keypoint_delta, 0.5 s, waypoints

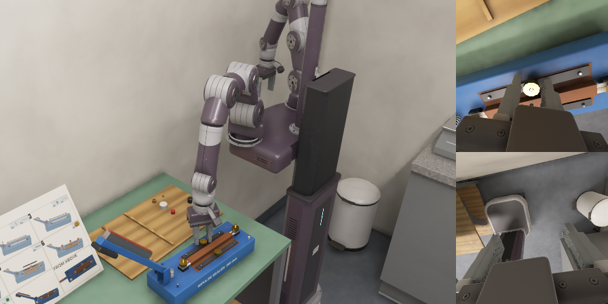R 206 874 2011, 0 100 0, 63 0 77, 94. L -33 1042 1187, 0 100 0, 95 0 32, 32. Base. Camera 1127, 2 51 86, 100 -5 0

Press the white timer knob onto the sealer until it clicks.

R500500500 L481483527494499500507499499 B500500500
